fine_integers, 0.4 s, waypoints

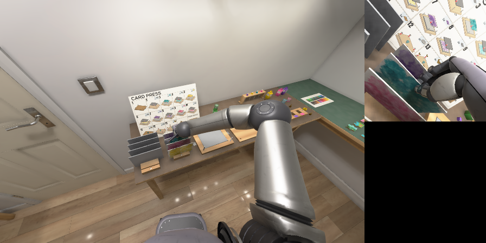R 531 -11 910, 0 0 -100, 97 26 0, 0, tips 13 36 104, 19 45 105, 5 45 105, -8 34 52. Base. Head -5 49. Camera 129 -8 1495, 66 -6 -75, -9 -100 0
53092,-1099,90955,19129,24910,-73,0,1251,3591,10388,1919,4456,10520,504,4467,10464,-824,3367,5224,0,0,0,-875,8505

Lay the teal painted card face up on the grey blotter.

53089,-1111,93967,19134,24909,-78,0,1525,5582,9400,1721,3354,10037,436,3514,9947,-823,3369,4934,1,-9,1,-867,8502
